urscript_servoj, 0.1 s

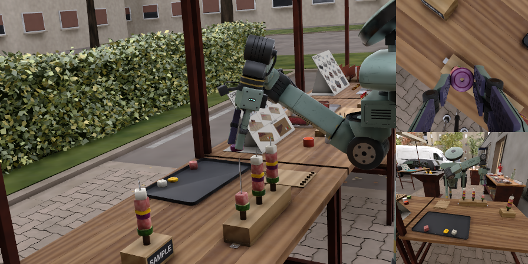R joints 1 122 -60 97 -69 106 70, 482 384 1096, 23 17 -96, 60 -80 1, 34. Torso joints 561. Base. Camera -79 1475 1437, 52 -82 -24, -86 -51 -9
servoj([0.0123, 2.1218, -1.0473, 1.6973, -1.2075, 1.8521, 1.2183])
rq_move(183)
set_torso([0.561])
set_base([0.000, 0.000, 0.0000])

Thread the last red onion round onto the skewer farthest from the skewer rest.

servoj([-0.0115, 2.1269, -1.0612, 1.6995, -1.2101, 1.8361, 1.2330])
rq_move(255)
set_base([0.000, 0.000, -0.0001])
